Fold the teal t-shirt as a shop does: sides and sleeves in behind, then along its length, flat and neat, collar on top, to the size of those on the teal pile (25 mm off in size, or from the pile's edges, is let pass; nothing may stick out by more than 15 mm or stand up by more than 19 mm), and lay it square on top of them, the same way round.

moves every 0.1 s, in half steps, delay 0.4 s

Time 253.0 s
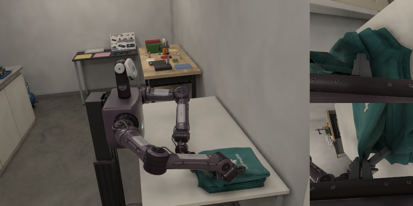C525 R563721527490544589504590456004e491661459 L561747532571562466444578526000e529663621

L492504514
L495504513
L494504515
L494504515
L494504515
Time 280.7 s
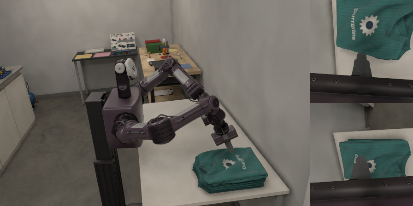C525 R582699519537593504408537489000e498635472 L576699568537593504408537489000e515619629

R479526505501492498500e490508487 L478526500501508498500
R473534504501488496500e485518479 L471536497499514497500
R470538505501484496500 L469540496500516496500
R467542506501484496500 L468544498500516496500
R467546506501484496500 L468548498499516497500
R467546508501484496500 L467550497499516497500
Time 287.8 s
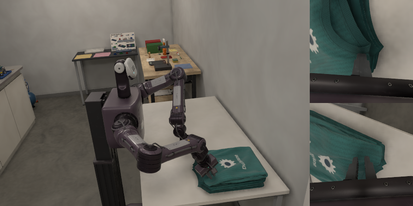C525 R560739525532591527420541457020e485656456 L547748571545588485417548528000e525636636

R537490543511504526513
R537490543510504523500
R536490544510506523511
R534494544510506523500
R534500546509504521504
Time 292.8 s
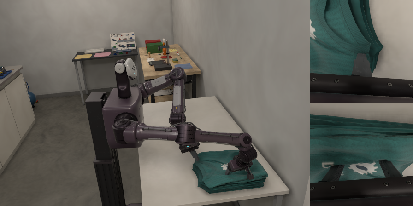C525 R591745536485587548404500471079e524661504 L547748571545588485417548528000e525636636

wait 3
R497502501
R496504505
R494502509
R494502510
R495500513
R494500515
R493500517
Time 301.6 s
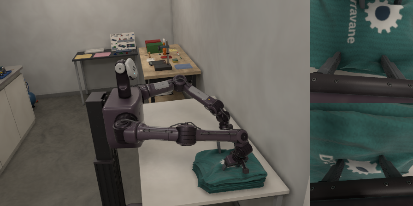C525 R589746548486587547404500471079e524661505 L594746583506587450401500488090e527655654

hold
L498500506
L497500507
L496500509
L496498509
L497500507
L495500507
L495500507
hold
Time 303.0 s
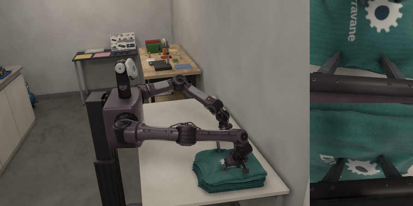C525 R589746548486587547404500471079e524661505 L594746585506587450401500488090e527655656

R496484500
R496468499
R497462492
R495462485502500501500
R495466474504504501500
R499472465507506503500
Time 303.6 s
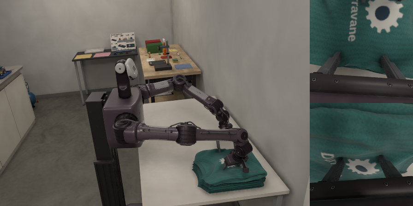C525 R589744548486587547404500471079e524661504 L594746585506587450401500488090e527655656

R497478458510506502500
R499482454508506501500
R498486450507506503500
R498488450508506501506
R498492452508504501500
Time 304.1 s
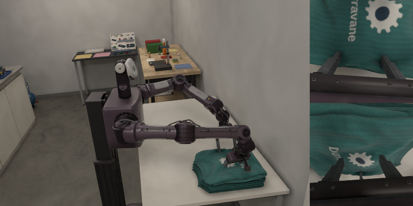C525 R590736541486585551403500474079e522656501 L594746585506587450401500488090e527655656

R497496449508504501511e501508498
R498500450506504502500e501508503
R498502450506504502516e504512501
R497502454506504500500e504520506
R497502454506506500503e504526506
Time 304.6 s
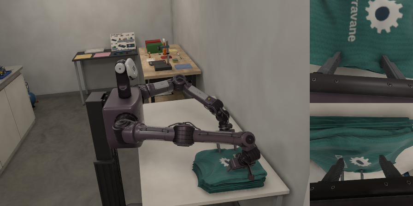C525 R590733527488580558402500479079e521656496 L594746585506587450401500488090e527655656

R497502458506504502500e504524506
R496502466504504501500e504522506
R496500473e506520507
R495502479502502501500e504522506
R496500490
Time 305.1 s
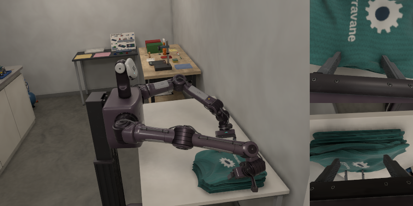C525 R591734514489576564401500483098e520658494 L594746585506587450401500488090e527655656

R496498499502500501503
hold
hold
R494498504
hold
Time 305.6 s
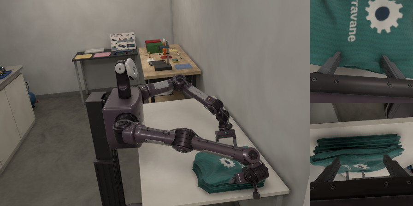C525 R592734507489575566401499485098e520662494 L594746585506587450401500488090e527655656

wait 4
R494496504
hold
hold
hold
L497478501
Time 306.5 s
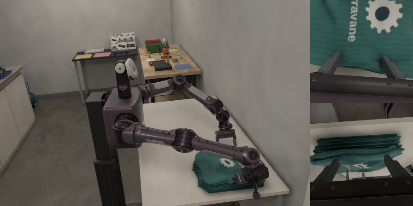C525 R592734507489574566401499485101e520662494 L594746585506587450401500488090e527655656

L498456499
L501440498
L502434494500500500503
L507430492
L510428491500500500506
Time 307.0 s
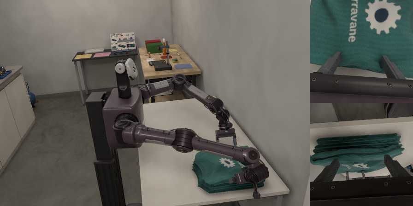C525 R592734508489574566401499485101e520662494 L594743585506587450401500488090e526654656

L513426490
L515426489500500500504
L515428489
L515428489500502500504
L513428488
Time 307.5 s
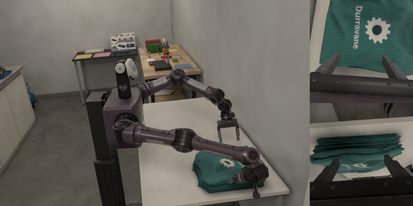C525 R591734508489574566401499485101e520662494 L597725583506587450401500488096e525645656

L513428490500500500503
L514430491
L513432490
L510440491
L509450493500500500503
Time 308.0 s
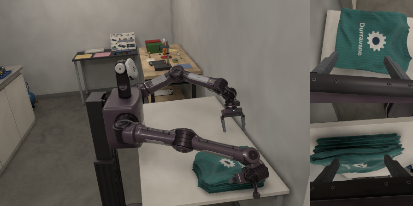C525 R591734508489574566401499485101e520662494 L601707580506587450401500489104e524637648

L506458496
L503468497
L500482500
hold
hold
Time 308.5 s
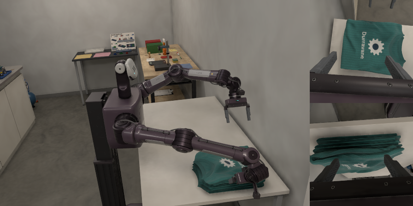C525 R591734507489574566401499485101e520662494 L606689576505587451401500489110e523631638

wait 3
L494500504
hold
L494500504
hold
hold
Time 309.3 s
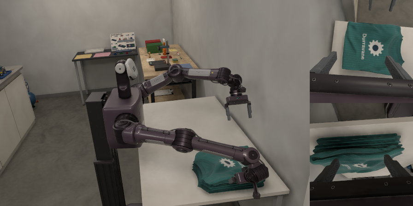C525 R591734507489574566401499485101e520662494 L607686576505587451401500489110e522630634

L480500503
L461500502
L444498501
L432498499
L427498499
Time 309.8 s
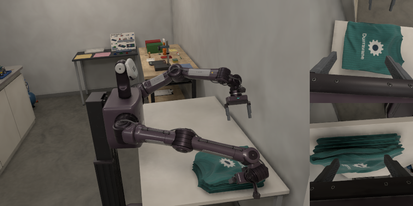C525 R591734507489574566401499485101e520662494 L606686576506587451401500489110e522630635

L427498499
L428500497
L428500497
L430500498
L430498498
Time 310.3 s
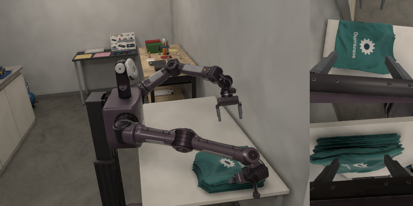C525 R591734508489574566401499485101e520662494 L592686575506587451401500488110e518626651

L438498499
L447498498e487496521
L460500499
L471500502
L484500502
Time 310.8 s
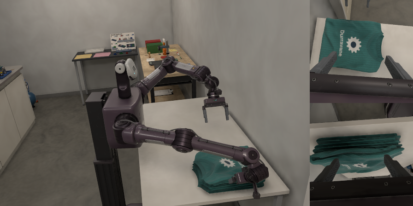C525 R591734508489574566401499485101e520662494 L573686574506587451401500488110e513625664

L493498502
hold
hold
hold
hold
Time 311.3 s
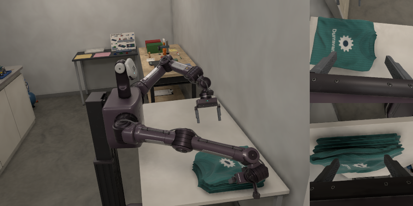C525 R591734508489574566401499485101e520662494 L564686574506587451401500488110e510625669

L500498500
hold
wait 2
R505496509497502492492 L492512503498500499492
R516494515491502486479 L489528506498500499479
R521494517486500481500 L488538508
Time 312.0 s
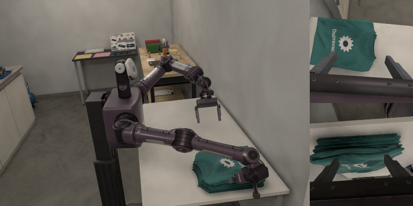C525 R591734508489574566401499485101e520662494 L564686574506587451401500489110e510624668

R525494519484500476467 L488544508500500500465
R529494520482500474500 L486546507
R529492518482500476471 L484548509500500500462
R530492521482502476500 L486550509
R532490521482502474487 L486550509500500500477
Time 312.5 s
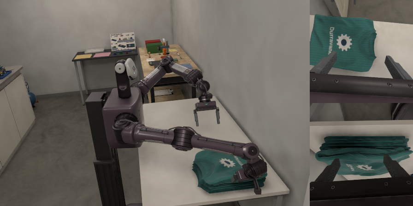C525 R596734510498580560402509485091e520659493 L562693575506586450401500489105e510627671

R533490520482500474500 L486550509
R533490520482500474487 L486550509500500500486
R532490521482500474500 L486550507e506514502
R533488520482502474487 L486550507501500498486e506514500
R533488520482502476500 L484550509
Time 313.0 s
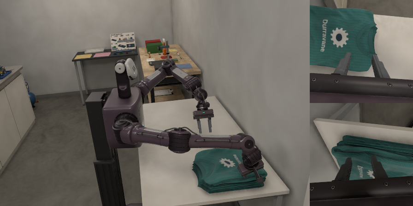C525 R606732515519587546406530482042e516656485 L559706577506587450401500489046e512633674

R532490521484500476490 L486550509500500500488
R532494523484500474500 L486550507
R530498521484500474495 L486552507500500500495
R528506522486500481500 L488550508
R525516525492502488500 L489548506
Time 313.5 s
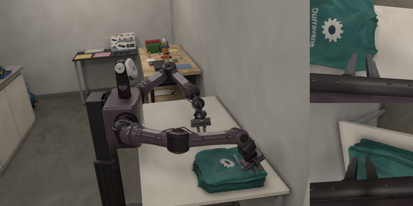C525 R616729520540586531415548476009e514655483 L555721578506587451401501489012e513638676

R520522525 L491546505
R517526522499500497500 L493542506
R512524518 L494532504
R507520514 L495526502
R503510508 L497514501
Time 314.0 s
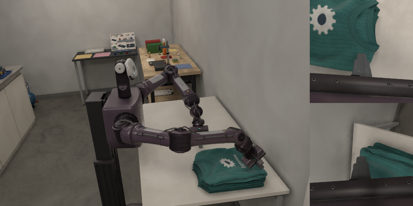C525 R624732527554581521424558470000e516657486 L553735580506587451401500489000e515645677

hold
hold
hold
hold
hold
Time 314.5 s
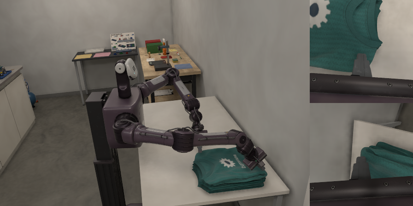C525 R627737531554581521425558470000e520661492 L552742581506587451401500489000e516649676

R499498497 L498498499
hold
R496498499
hold
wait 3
R497500501 L498500499
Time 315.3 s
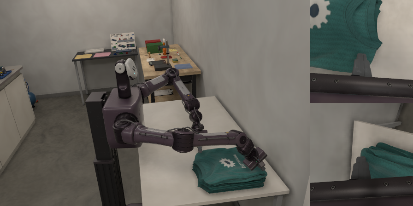C525 R628737530555581521425558470000e520661492 L552742581506587451401500489000e516649676

R497504501 L498504499
R497506501 L497506501
R497508501 L497506501
R496508500 L497508501
R496508500 L498508499
R497508501 L498508499
R497508501 L497506501
R497508501 L499506502
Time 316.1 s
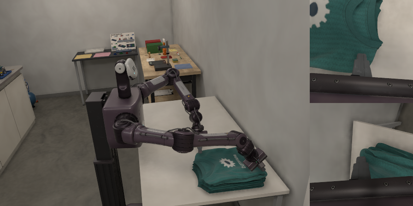C525 R628739530555581521425559470000e520662493 L552743581506587451401500489000e517650676

R497508501 L499508502
R497508501 L497508501
R498508499 L498506499
R500506500 L498506499
R500506500
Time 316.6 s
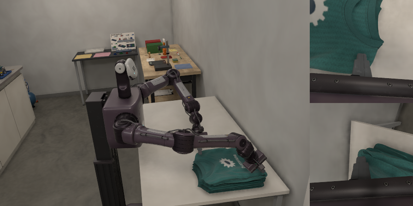C525 R628741530555581521425558470000e520663493 L552746581506587450401500489000e517651676

R502506501 L496504499
R503506499 L498506495e508496486
R504506501 L498504493e509496484
R504504500 L498504488e508506490
R504502500 L498504488e508510490
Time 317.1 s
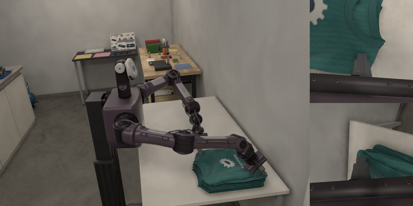C525 R628744531555581521425559470000e520665494 L552747581506587450401501489000e518652675

R504502500 L497504490e508502486
L497504490e507502488
R500500500
hold
L497504497
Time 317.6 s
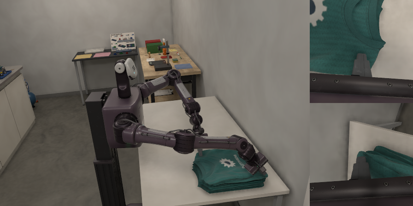C525 R630745531555581521425558470000e522666497 L553747579506587451401501489000e518651674

hold
hold
R496490499 L497498497
R496482499 L497490497
R498474499 L496480499
R496470499 L498470499
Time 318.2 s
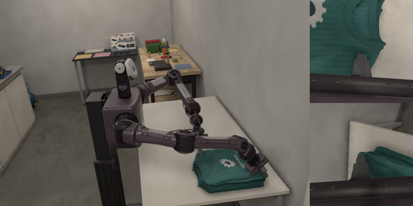C525 R631746531555581521425558470000e522667498 L553747578506587451401501489000e519651673

R493468495 L499466502
R492472488 L499466504
R491474484 L500464504
R493476486 L501466503
R494478487 L499470502
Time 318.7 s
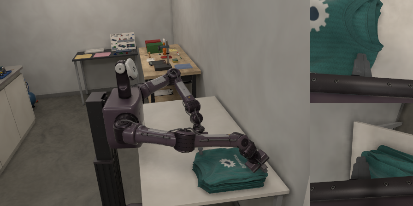C525 R631740530555581521425559470000e521664497 L553743578506587451401500489000e518649673

R493482491 L499476502
R494486493 L499482502
R496488494 L499486502
hold
hold
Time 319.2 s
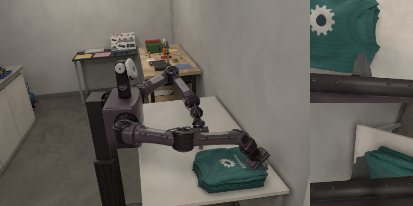C525 R630734527555581521425559470000e520660493 L553734578506587450401500489000e516645675

hold
R486500492504500506510 L501484498500500500510
R476500484510500513522 L505466493500500500522
R468500479515498517500 L506456490
R464502477518498520536 L506452490500500500536
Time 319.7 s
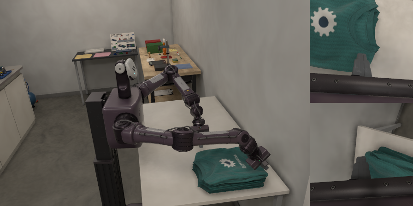C525 R629732526555581521425559470000e519659492 L553732579506587451401500489000e515644676

R462502476519498523500 L509448488
R460500476519498523530 L511444489500500500540e500472485
R458502477519498523500 L511444489500500500529
R458502477519498523515 L509444488500500500528
R456502476518498524500 L509446488
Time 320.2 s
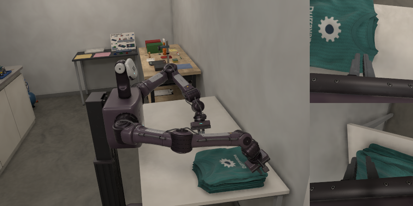C525 R623733521542585532417551476026e518659489 L555722577506587450401500489013e515641675

R453500477518498524512e513502522 L511448489500500500512
R450502480519500523500e506508513 L509448488
R445502480519500523511e506512511 L509450488500500500511
R443504482519498523500 L509450488
R442504483519498523512 L509452488500500500512
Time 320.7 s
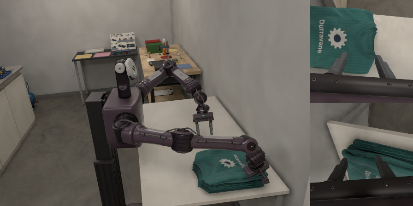C525 R612734514523585548408535482070e519660491 L559707573506587450401500489070e514634672

R444504484519498523500 L511454489
R446502485519498523508 L508456490500500500508
R449502486518498520500 L508458490
R455500489515498517504 L506464491498500499504
R465500490510498513500 L504472495
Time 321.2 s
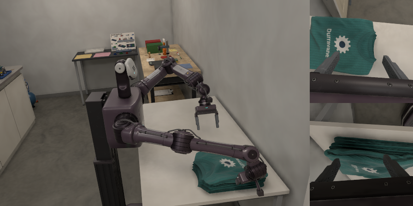C525 R599735508505578563402517486098e519661490 L562694570506587451401500489098e513628668

R473500493507500509500 L503478499
R482500497 L500486500
hold
hold
hold
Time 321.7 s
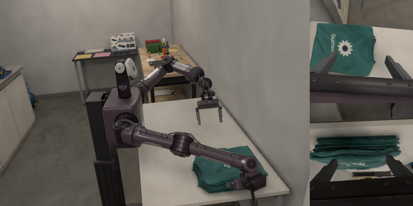C525 R588736504492568573401504486110e518664489 L564684567506586450401500489110e513624664

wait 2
R495498507 L497500503
hold
L499500504
R494496504
hold
R495496502
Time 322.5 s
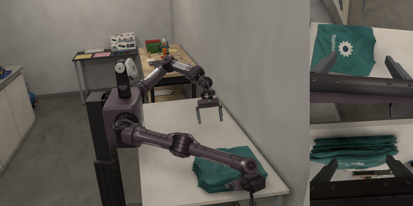C525 R587736504492567574401503486110e517664488 L565683567506586450401500489110e512624663

R488484497496502499500
R480470496491504494500
R471454493487506490500
R461444489485508490500 L495498502
R458438487483508489500
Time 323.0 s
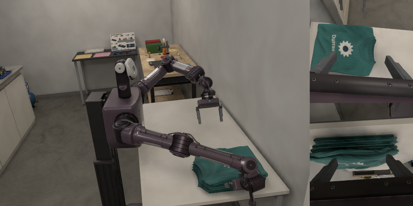C525 R587736504492567574401503486110e517664488 L565684567506586450401500489110e512624663

R459438488483508489500
R461438489483508489500
R463440490483508489500
R470448490485506490500
R473456492488504493500
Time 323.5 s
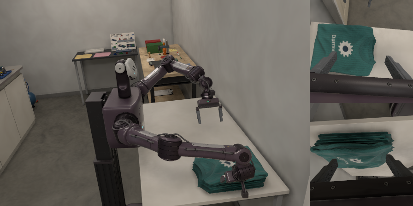C525 R580724501502576565401510492110e502654469 L564684567506586450401500489110e512624664

R479466494491504494500e476486490
R484476496493504497500e483484495
R489486500496502499500e494490500
hold
hold
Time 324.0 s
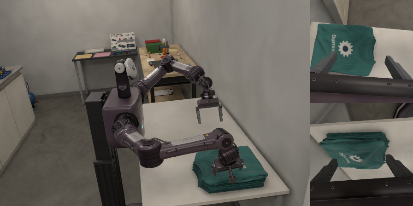C525 R571709497514584553402519496110e485651457 L564684567506586450401500489110e512624664

hold
hold
hold
R499498502
hold
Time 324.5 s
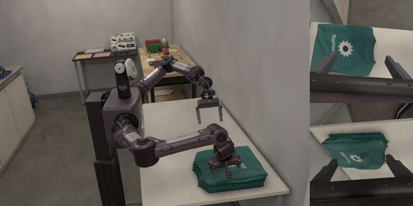C525 R569706496517585550402520498110e482649456 L565684567506586450401500489110e512624663

hold
hold
hold
hold
hold
hold
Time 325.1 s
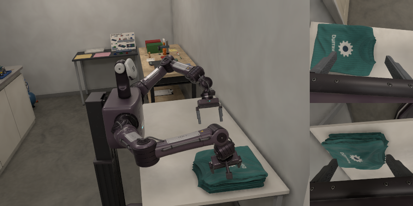C525 R569706496517585550402520498110e482649456 L565684567506586450401500489110e512624663

hold
hold
hold
hold
hold
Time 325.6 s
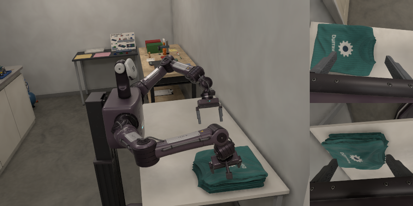C525 R569706496517585550402520498110e482649456 L565684567506586450401500489110e512624663

done
